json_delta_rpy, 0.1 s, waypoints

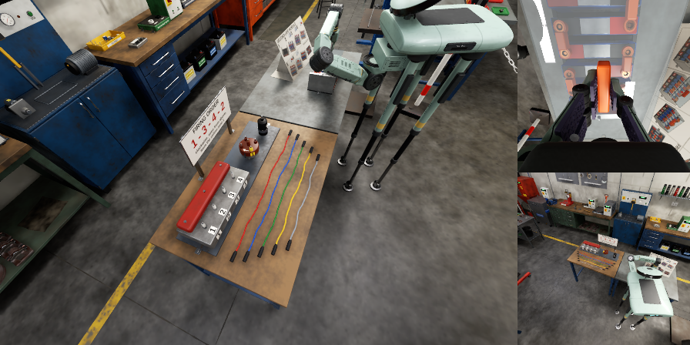R 439 -257 187, 0 -1 -100, 93 -36 1, 16. Base. Camera 765 1218 947, 9 -57 -82, -100 -5 -7

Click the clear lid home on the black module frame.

{"arm": {"position": {"x": -6.2, "y": 16.9, "z": -14.3}, "rotation": {"roll": 0.3, "pitch": 0.4, "yaw": 1.2}, "grip": 0.07}, "base": {"forward": 0.2, "left": 0.2, "turn_left": 0.0}}
